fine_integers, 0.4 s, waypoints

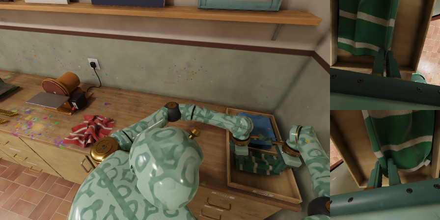R 636 -240 61, -13 -6 -99, 86 49 -14, 13. L 556 -109 67, 2 -33 -94, -88 -45 14, 7. Base. Camera 49 -127 738, 50 53 -68, 72 -70 -1
63641,-24000,6102,-15275,-26399,1803,1328,55647,-10892,6657,24489,-14597,2710,689,0,0,0

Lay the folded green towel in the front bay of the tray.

60835,-25457,4502,-15066,-26018,2849,780,52841,-12350,5057,23906,-14445,2083,762,29,-31,2
